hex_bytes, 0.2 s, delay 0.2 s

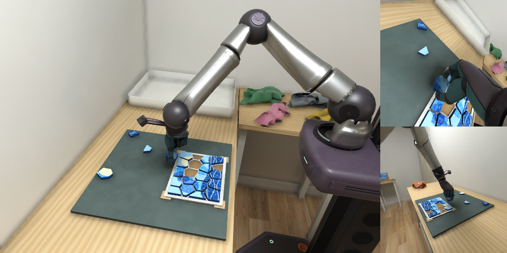R -34 591 753, -1 100 -9, 1 9 100, 26, tips 15 18 124, 14 75 125, 6 44 67, -10 41 60, -21 40 54. Base. Camera 659, 3 53 85, 100 -5 0

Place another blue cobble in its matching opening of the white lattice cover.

75B7E087581C803855E33800800800800800800800800800800800800800800800800800800
